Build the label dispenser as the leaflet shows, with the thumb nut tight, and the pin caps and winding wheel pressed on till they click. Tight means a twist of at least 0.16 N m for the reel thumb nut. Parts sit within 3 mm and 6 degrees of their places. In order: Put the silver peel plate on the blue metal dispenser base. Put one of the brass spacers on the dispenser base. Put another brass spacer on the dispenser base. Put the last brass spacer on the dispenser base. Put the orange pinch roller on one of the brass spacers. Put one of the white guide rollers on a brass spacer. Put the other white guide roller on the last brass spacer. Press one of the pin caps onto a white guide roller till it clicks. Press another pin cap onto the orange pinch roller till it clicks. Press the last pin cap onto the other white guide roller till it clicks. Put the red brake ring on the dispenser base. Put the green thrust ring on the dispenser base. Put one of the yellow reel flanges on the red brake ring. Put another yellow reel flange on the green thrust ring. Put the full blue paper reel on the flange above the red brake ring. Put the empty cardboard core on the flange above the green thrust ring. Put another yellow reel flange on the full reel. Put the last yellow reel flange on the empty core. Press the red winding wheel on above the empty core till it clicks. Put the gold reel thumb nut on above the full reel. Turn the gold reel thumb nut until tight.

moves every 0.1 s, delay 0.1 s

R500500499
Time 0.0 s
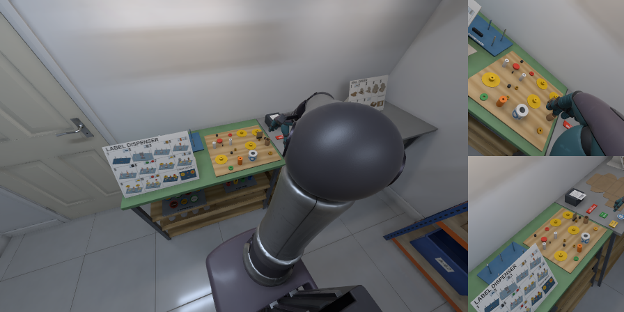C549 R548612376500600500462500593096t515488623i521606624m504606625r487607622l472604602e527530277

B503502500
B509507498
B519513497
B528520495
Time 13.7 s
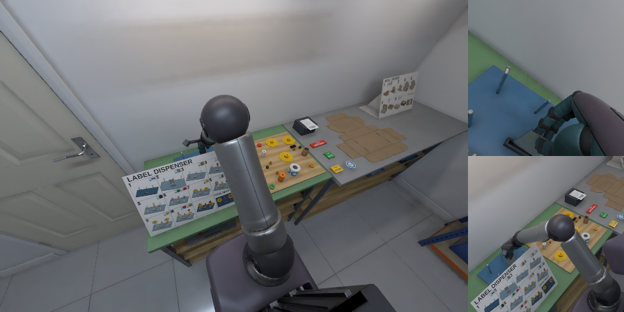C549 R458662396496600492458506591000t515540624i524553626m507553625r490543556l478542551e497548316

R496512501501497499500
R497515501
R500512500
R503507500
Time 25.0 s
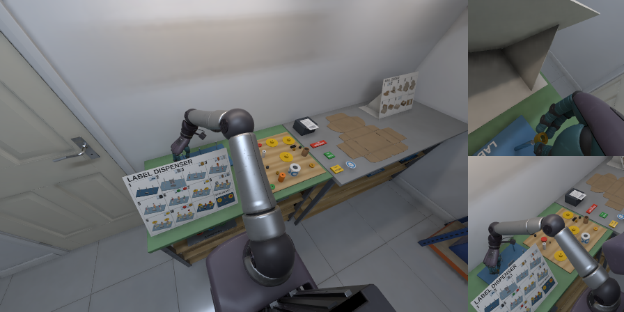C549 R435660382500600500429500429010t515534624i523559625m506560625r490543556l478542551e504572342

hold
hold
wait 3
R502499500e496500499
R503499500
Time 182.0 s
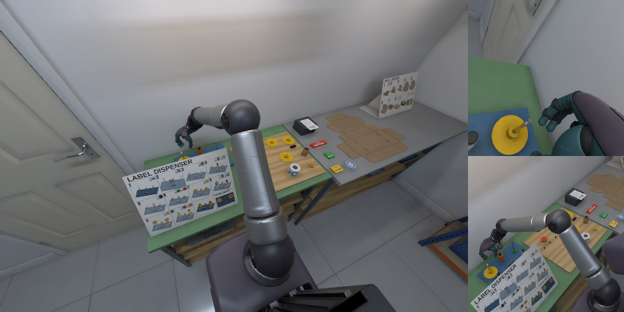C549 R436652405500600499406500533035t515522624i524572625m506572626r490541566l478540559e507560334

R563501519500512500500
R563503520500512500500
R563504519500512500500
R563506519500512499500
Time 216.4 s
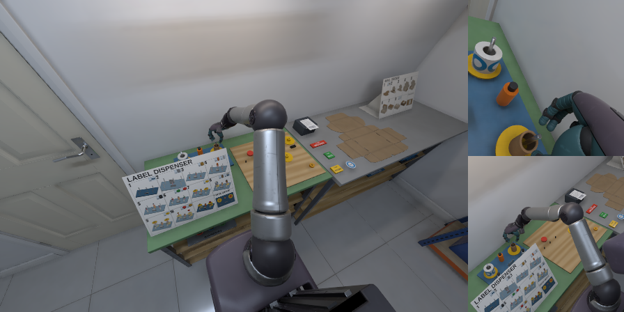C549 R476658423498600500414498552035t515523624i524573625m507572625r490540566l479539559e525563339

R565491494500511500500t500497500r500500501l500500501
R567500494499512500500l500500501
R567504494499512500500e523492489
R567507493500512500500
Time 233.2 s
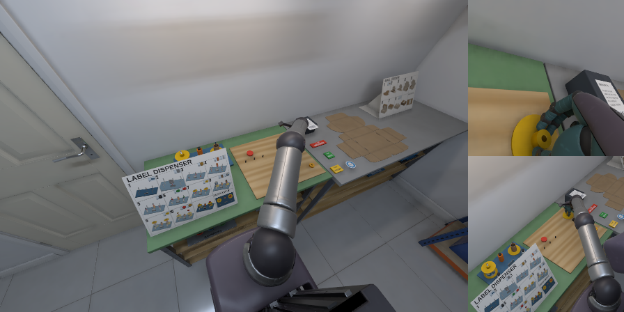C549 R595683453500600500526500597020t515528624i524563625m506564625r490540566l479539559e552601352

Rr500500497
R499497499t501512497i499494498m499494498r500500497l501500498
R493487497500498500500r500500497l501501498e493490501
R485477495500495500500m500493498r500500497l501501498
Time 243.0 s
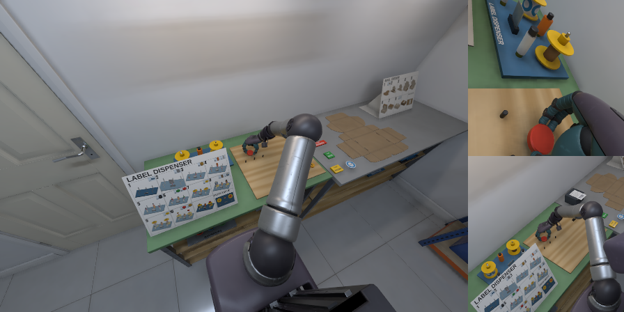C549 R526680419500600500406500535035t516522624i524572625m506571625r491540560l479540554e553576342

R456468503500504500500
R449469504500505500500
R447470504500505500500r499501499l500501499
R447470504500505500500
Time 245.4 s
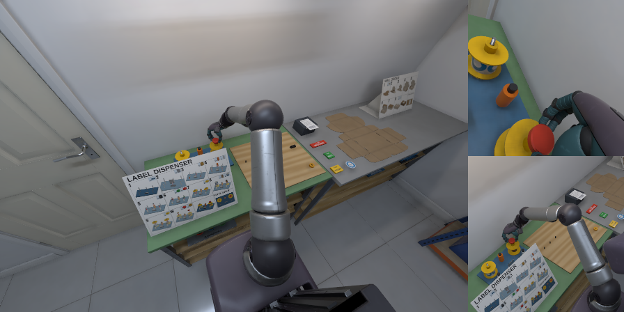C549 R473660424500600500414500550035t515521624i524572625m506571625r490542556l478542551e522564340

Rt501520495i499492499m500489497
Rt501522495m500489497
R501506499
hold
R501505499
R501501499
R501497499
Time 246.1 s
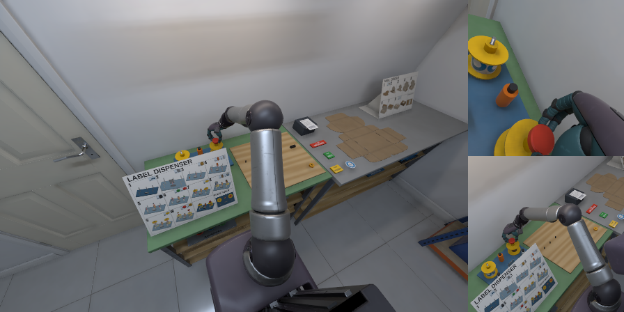C549 R472660424500600500414500550034t515521624i524571625m506570625r490543556l478542551e522565341

R501496499
hold
hold
Rt500515497i499495499m500491498
Rt500517496i499494499m500490497
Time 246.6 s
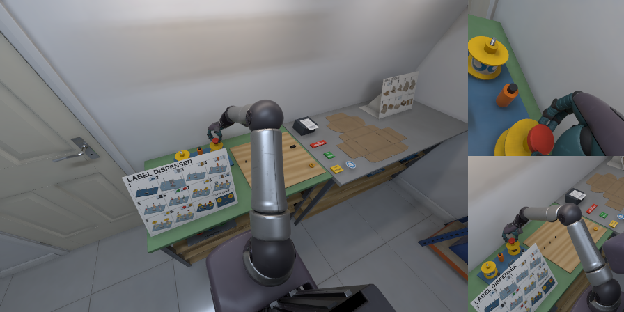C549 R473659424500600500413500550034t515522624i524572625m506571625r490543556l478542551e522564340

Rt500514497i499495499m500492498
Rt500505499i500498500m500497499
Rt500499500i500501500m500501500
Rt500497500i500503500m500503500
Rt500497500i500504500m500504500
hold
Ri500501500r500499502l500499501
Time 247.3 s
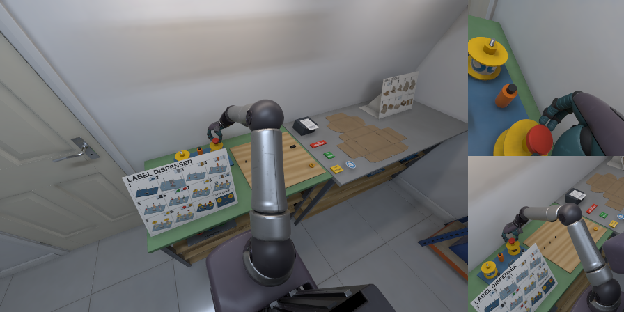C549 R473659424500600500414500550041t515518624i524575626m506574626r490543556l478542551e522564340

Rr500498504l500498504
R501498499t500503500i500499500m500498500r500498510l501497509
R501487499t500502500i500498500m500499500r500499506l501498505
R505476499
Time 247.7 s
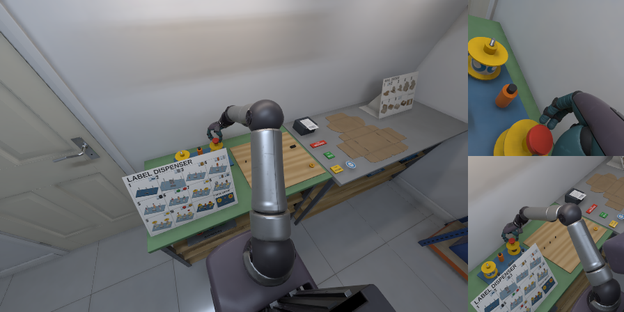C549 R473659424500600500414500550042t515518624i524576626m506575626r490541560l478540555e522564340

R521474495500501500500r500500502l500500502
R540481491l500500502
R556491488500502500500e525485486
R563497487500502500500
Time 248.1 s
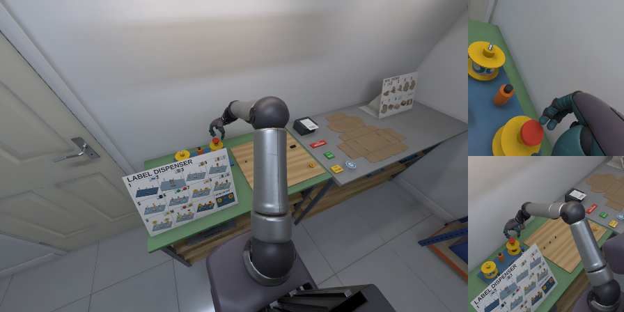C549 R479652423500600500414500551040t515519624i524574626m506575626r490540565l479539559e525559336

R566503486500502500500
R566505486500502500500
R567506486500502500500
R567507486499503500500
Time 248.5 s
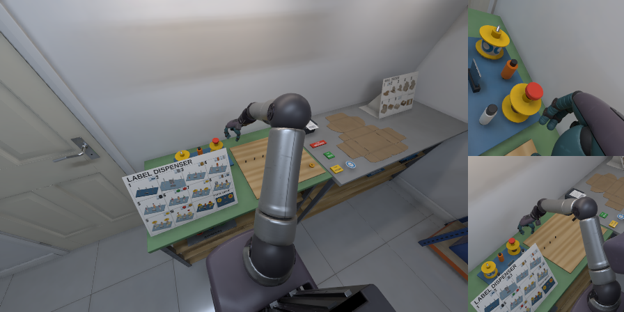C549 R501652418500600500415500553040t515519624i524574626m506575626r490540566l479539560e536555331

R567508486
R566509485500502500500
R566509485500502500500
R566509486500503500500
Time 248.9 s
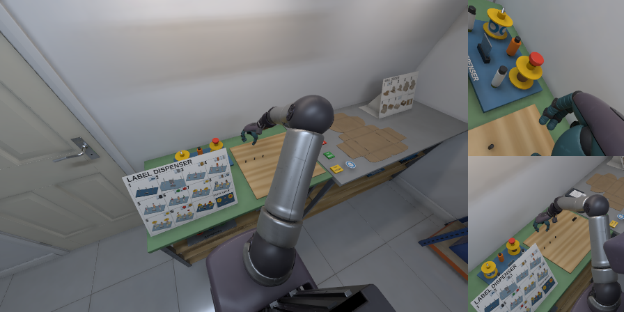C549 R525655414500600500417500555040t515519624i524574626m506575626r490540566l479539560e547555328

R566510486
R566510486500502500500
R566510486500502500500e525510496
R566510486500502500500
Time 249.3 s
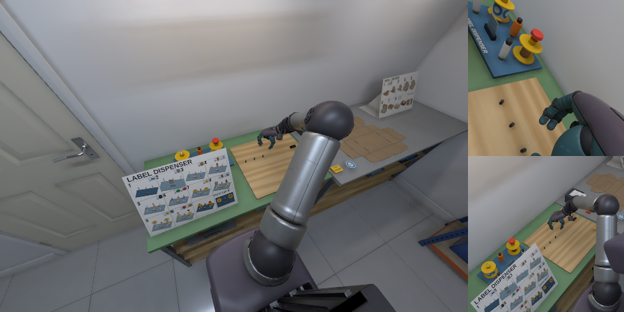C549 R548658409500600500418500558040t515519624i524574626m506575626r490540566l479539560e557557325

R566509486500503500500
R566510485
R566510485500502499500
R565510486500502499500
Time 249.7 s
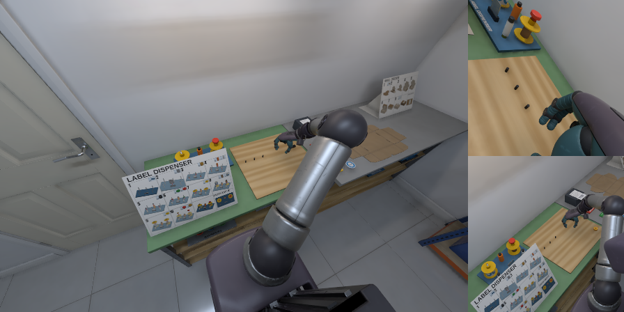C549 R572662405499600500420499560040t515519624i524574626m506575626r490540566l479539560e567562324

R565510486500503499500
R565510486
R565510485500502500500
R563510486500502500500
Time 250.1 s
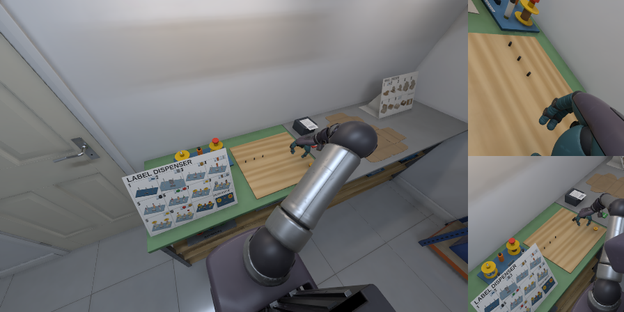C549 R595666400500600500422500562040t515519624i524574626m506575626r490540566l479539560e577570323

R553510487500502500500
R540509490
R523506494500501500500
R510503497
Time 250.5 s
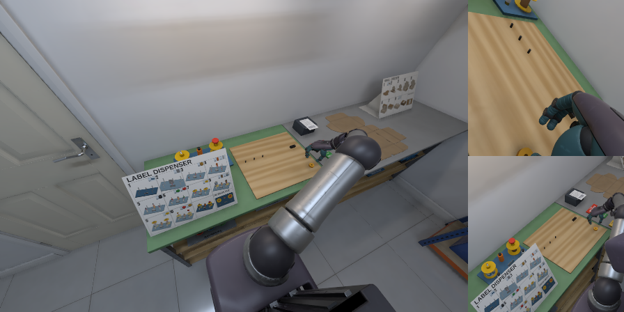C549 R614670396499600500423500564040t515519624i524574626m506575626r490540566l479539560e585581322

hold
hold
R500499499
R500501499
R500509499
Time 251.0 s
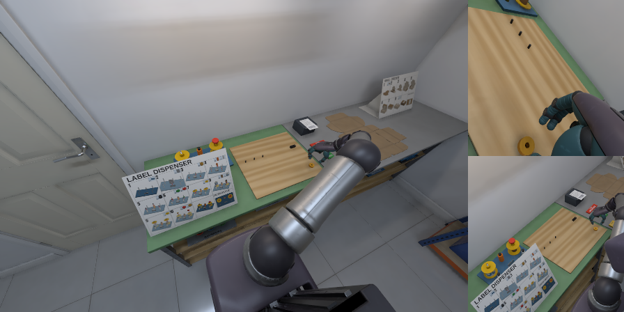C549 R617671396499600500424500565040t515519624i524574626m506575626r490540566l479539560e586583322

R500520500
R500528500
R500532500i500499500m500499500
R500527499t500505499i500497499m500497499
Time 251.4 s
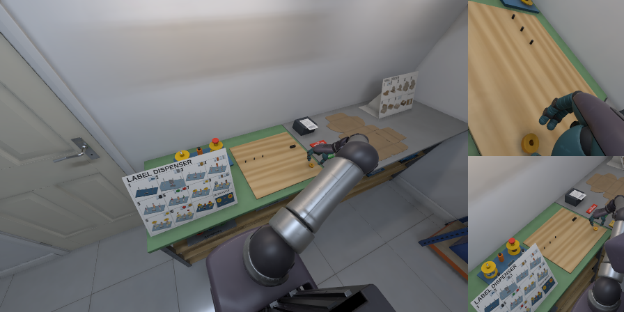C549 R617677396500600500424500565040t515519624i524574626m506575626r490540566l479539560e588586323

R500520499t500503500i500498500
R499511499t501505499i500498500m500497499
R499504499t500499500i500501500m500501500
Rt500504500i500498500m500498500l500500499
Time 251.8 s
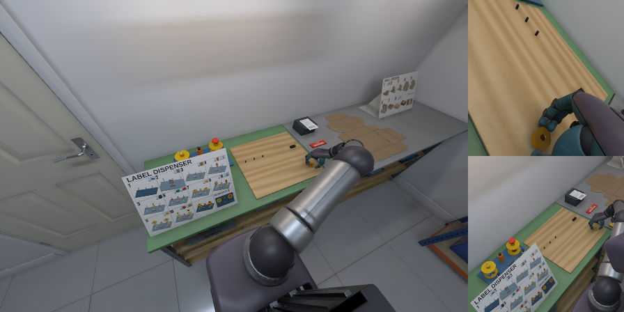C549 R617685396499600500424500565033t515523624i524572625m506572625r490540566l479539560e589591324

Ri500496500m500495500l501500500
Ri500491500m500491500
Rt500503500i500495500m500496500
Rt500499500i500495500m500501500
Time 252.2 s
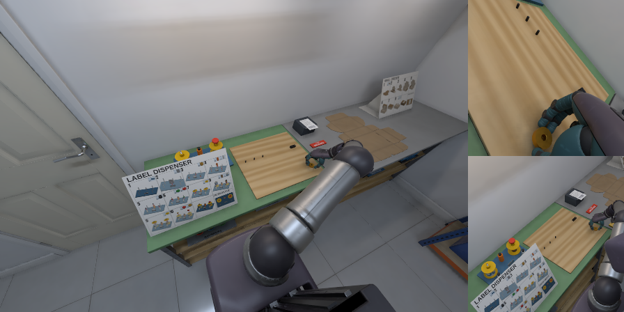C549 R617685396500600500424500564026t515526624i524567625m506567625r490540566l479539559e589592324

Rt500505499i500499499m500499499
Rt501510498i499497499m500496499r500500497l500500498
hold
Rt501507498m500497499r500500497l500500497
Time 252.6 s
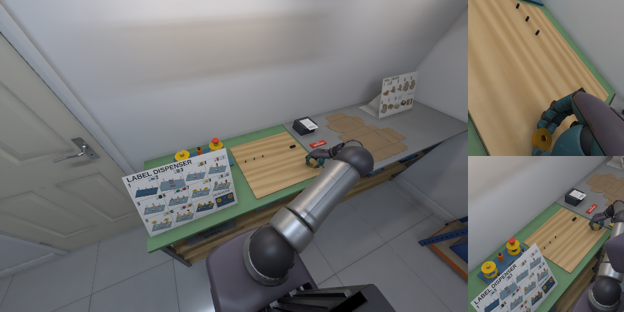C549 R617685396500600500424500565024t515527624i524566625m506566625r490540565l479539559e589592324

R499498499t501508498i499496499m500496499r500500497l501500497
R494490499500499499500
R486481499500497499500t500509498i500494499m500495499r500500497l501501498
R468477500500494500500t500510498m500495498r500500497l500500498
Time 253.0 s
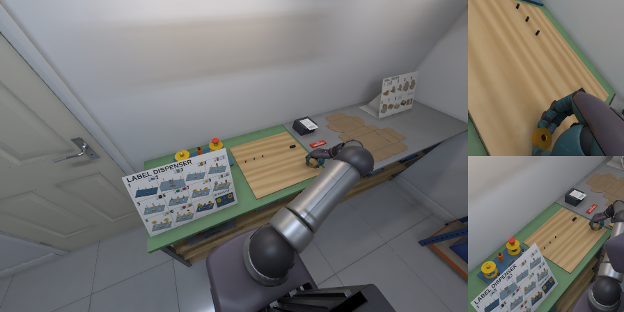C549 R617684396500600500423500564023t515527624i523566625m506566625r490540561l480539555e589591324

R452480501500491500500l500500498e479467503
R440484501500489500500m500495498r499501497l500500498
R436486501500488500500t501511497
R435487501500487501500l500501499
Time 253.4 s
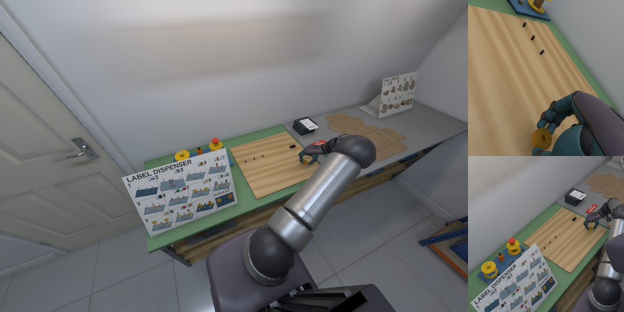C549 R603678397500600500418500557023t515527624i524565626m506566625r490540558l479539553e582579324

R435487501500487501500t501512497i499494498m499494498r500501499l500501499
R435488501500487500500
R434488501500487500500r500502499l500501499
R434488501500487500500t502513497m500494498
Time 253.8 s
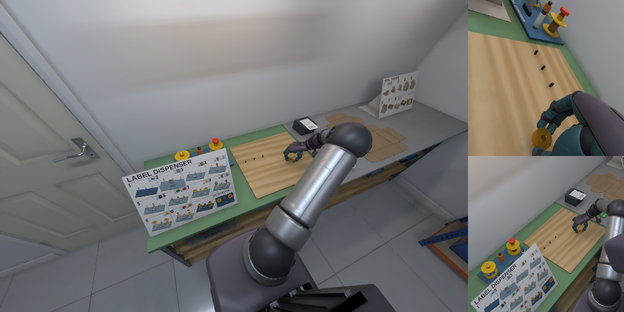C549 R580673397500600500410500543023t515528624i524565625m506565625r490542557l479541551e574570325

R434488501500487500500
R435488500500487500500
R434488500500487500500i499493498
R435489500500488501500t501513497e472489507
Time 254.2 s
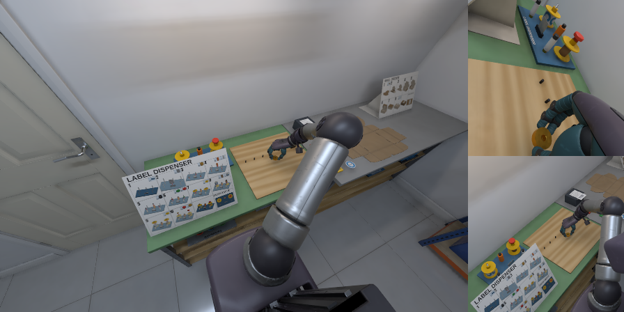C549 R557670398501600500404501528022t516528624i524565625m506565625r490543556l478541551e565564327

R434489501500488501500e472491508
R434489501500488501500
R434489501500487500500
R435489501500487500500
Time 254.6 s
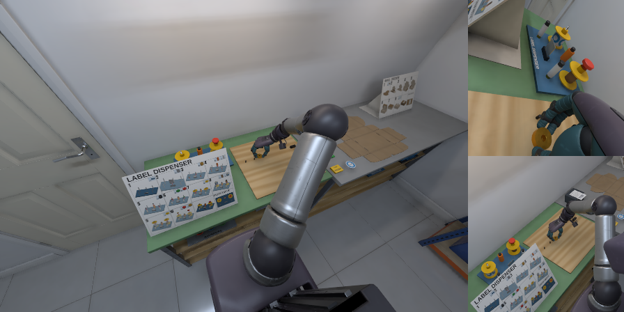C549 R534666399500600500401500514022t516528624i524565625m506565625r490543556l478541551e556560329

R435489501500487500500
R435489501500487500500
R435489501500487501500
R434489501500488501500
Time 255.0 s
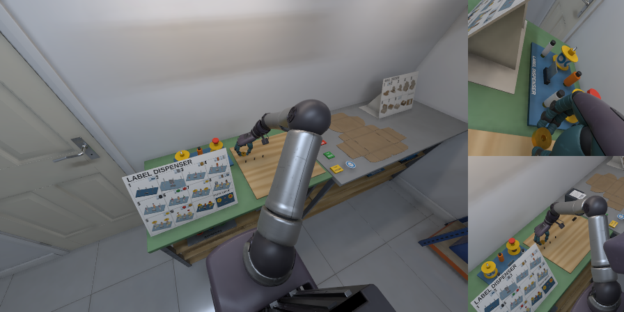C549 R511663399500600500400500497022t516528624i524565625m506565625r490543556l478541551e547560333

R435490501501488500500
R435490501501487500500
R435490501500487500500
R435491501500487500500
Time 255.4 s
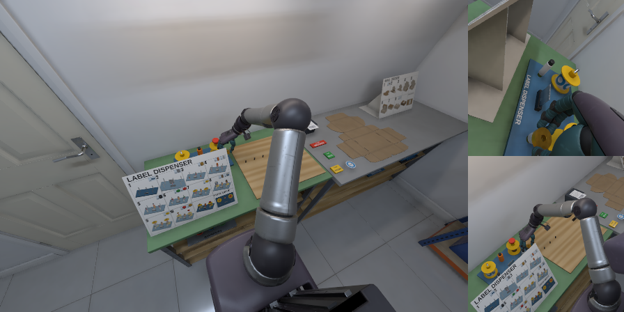C549 R488659400500600500402500482022t516528624i524565625m506565625r490543556l478541551e537561337

R435491501500488500500
R435491501500488501500
R435491501500487501500
R435492501501487500500e454525513
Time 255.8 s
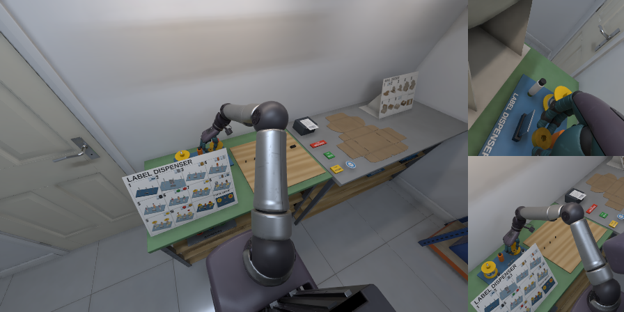C549 R465656401500600500406500467022t516528624i524565625m506565625r490543556l478541551e525567342

R435493501501487500500
R435494501501488500500
R438496500500488500500
R447499500500490501500
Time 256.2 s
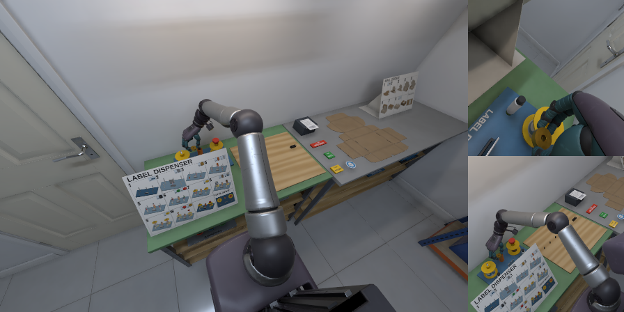C549 R442654401500600500412500452022t516528624i524565625m506565625r490543556l478541551e509576346

R460502500500492501500
R477502500
R491501499500498500500t500513496i498493498
hold
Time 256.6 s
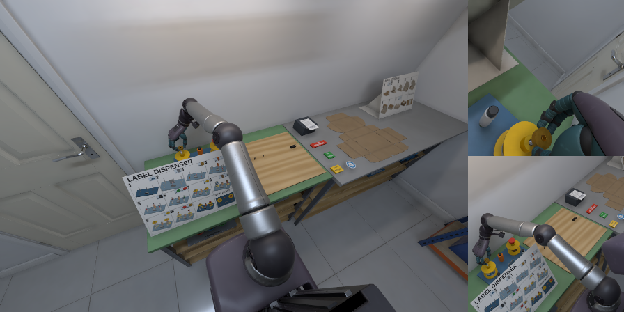C549 R426654401500600500418500443022t516528624i524565625m506565625r490543556l478541551e496589348

R501499499
hold
hold
R501505499
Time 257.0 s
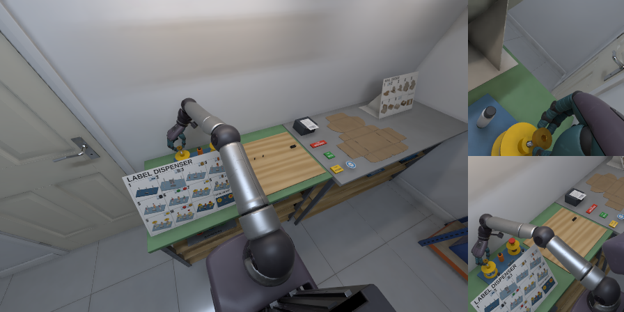C549 R425654402500600500418500443022t515528624i523565625m506565625r490543556l478541551e494591348

R502511499
R502515499
R502514499
R501510499
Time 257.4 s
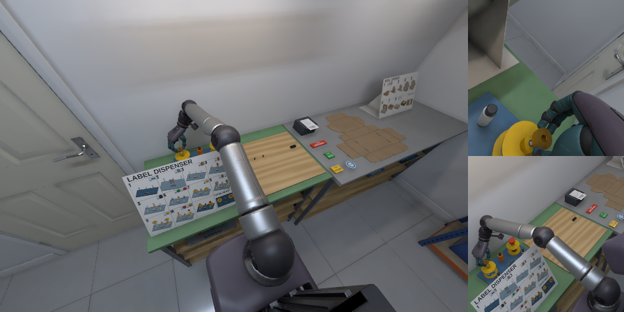C549 R425657402500600500418500443022t515528624i523565625m506565625r490543556l478541551e494592348

R500506499
hold
hold
hold
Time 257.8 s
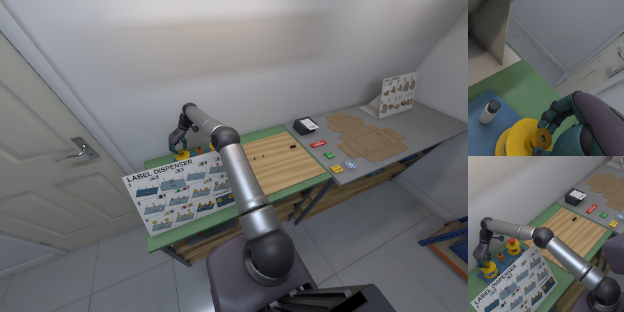C549 R425661402500600500418500443023t515527624i523565625m506565625r490543556l478541551e494593349

R500499499500516500500t501518495i499492498m500492497
R500499499500533500500t501519495i499491498
R500498498501547500500t501520494
R500499499501556500500
